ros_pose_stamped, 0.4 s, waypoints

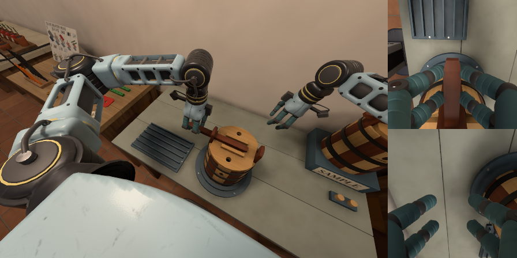R 563 -102 225, 1 21 -98, -100 3 0, 36, tips 18 -26 131, 19 26 131, -19 26 131, -19 -25 131. L 371 162 247, 0 1 -100, 100 -1 0, 13, tips 18 14 130, 19 -15 131, -19 -15 130, -19 14 130. Base. Head 28 55. Camera 118 35 634, 50 27 -82, 47 -88 0
right_pose: {position: {x: 0.5635, y: -0.1017, z: 0.2253}, orientation: {x: -0.692, y: 0.714, z: 0.072, w: 0.076}}
right_gripper: {position: 0.0362}
right_thumb: {thumb_x: 0.0183, thumb_y: -0.0261, thumb_z: 0.1308}
right_index: {index_x: 0.0186, index_y: 0.0263, index_z: 0.1306}
right_middle: {middle_x: -0.0186, middle_y: 0.0264, middle_z: 0.1309}
right_ring: {ring_x: -0.0186, ring_y: -0.0255, ring_z: 0.1310}
left_pose: {position: {x: 0.3705, y: 0.1620, z: 0.2474}, orientation: {x: -0.709, y: -0.705, z: -0.004, w: 0.003}}
left_gripper: {position: 0.0131}
left_thumb: {thumb_x: 0.0184, thumb_y: 0.0143, thumb_z: 0.1296}
left_index: {index_x: 0.0186, index_y: -0.0150, index_z: 0.1306}
left_middle: {middle_x: -0.0186, middle_y: -0.0151, middle_z: 0.1303}
left_ring: {ring_x: -0.0186, ring_y: 0.0143, ring_z: 0.1301}
base: {forward: 0.0000, left: 0.0000, turn_left: 0.000}
head: {pan: 0.491, tilt: 0.960}

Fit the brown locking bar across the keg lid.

right_pose: {position: {x: 0.5634, y: -0.1021, z: 0.2255}, orientation: {x: -0.692, y: 0.715, z: 0.070, w: 0.075}}
right_gripper: {position: 0.0367}
right_thumb: {thumb_x: 0.0183, thumb_y: -0.0262, thumb_z: 0.1308}
right_index: {index_x: 0.0186, index_y: 0.0261, index_z: 0.1306}
right_middle: {middle_x: -0.0186, middle_y: 0.0261, middle_z: 0.1313}
right_ring: {ring_x: -0.0186, ring_y: -0.0251, ring_z: 0.1306}
left_pose: {position: {x: 0.3700, y: 0.1266, z: 0.2472}, orientation: {x: -0.711, y: -0.703, z: -0.002, w: 0.001}}
left_gripper: {position: 0.0000}
left_thumb: {thumb_x: 0.0185, thumb_y: -0.0127, thumb_z: 0.1146}
left_index: {index_x: 0.0186, index_y: 0.0280, index_z: 0.0976}
left_middle: {middle_x: -0.0186, middle_y: 0.0279, middle_z: 0.0974}
left_ring: {ring_x: -0.0186, ring_y: -0.0267, ring_z: 0.0991}
